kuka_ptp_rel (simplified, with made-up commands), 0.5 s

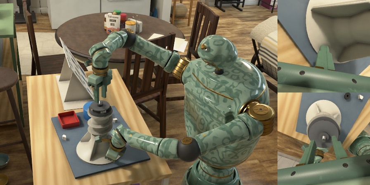R joints 134 42 -107 88 -107 118 -112, 543 -252 304, 0 0 -100, -90 -43 0, 40. L joints 89 -5 -94 59 111 -67 32, 541 -155 38, 0 -44 -90, -74 -61 30, 0. Torso joints 232. Base. Camera 1144 952 1126, -48 -72 -51, -85 53 5

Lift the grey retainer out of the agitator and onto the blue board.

R: PTP_REL {A1 -3.28, A2 1.44, A3 0.38, A4 2.55, A5 -0.68, A6 -3.61, A7 3.03}
L: PTP_REL {A1 0.01, A2 0.03, A3 -0.01, A4 0.05, A5 -0.01, A6 0.01, A7 0.02}
